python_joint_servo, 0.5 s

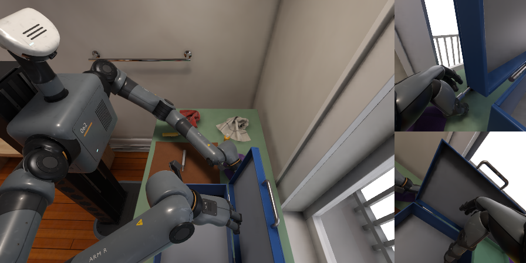R joints 41 92 -27 111 -101 68 -145, 539 -279 259, 0 0 -100, 100 0 0, 96, tips 17 -13 122, 29 106 123, 6 107 125, -18 107 121. L joints 48 10 -49 61 47 -29 36, 688 -131 24, -3 -58 -81, -94 29 -18, 45, tips 15 -20 123, 27 -88 125, 6 -76 125, -13 -40 67. Torso joints 616. Base. Camera 512 -451 825, -4 65 -76, 100 5 -2
right.servo_j([0.708, 1.606, -0.471, 1.936, -1.760, 1.179, -2.539])
right.gripper.move(0.096)
right.move_thumb(0.017, -0.013, 0.122)
right.move_index(0.029, 0.106, 0.123)
right.move_middle(0.006, 0.107, 0.125)
right.move_ring(-0.018, 0.107, 0.121)
left.servo_j([0.840, 0.175, -0.858, 1.062, 0.825, -0.511, 0.631])
left.gripper.move(0.045)
left.move_thumb(0.015, -0.020, 0.123)
left.move_index(0.027, -0.088, 0.125)
left.move_middle(0.006, -0.076, 0.125)
left.move_ring(-0.013, -0.040, 0.067)
torso.move(0.616)
base.move(0.000, 0.000, 0.000)

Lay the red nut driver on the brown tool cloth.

left.servo_j([0.840, 0.172, -0.859, 1.053, 0.827, -0.506, 0.626])
left.move_thumb(0.015, -0.021, 0.123)
left.move_middle(0.006, -0.076, 0.124)
left.move_ring(-0.013, -0.041, 0.066)
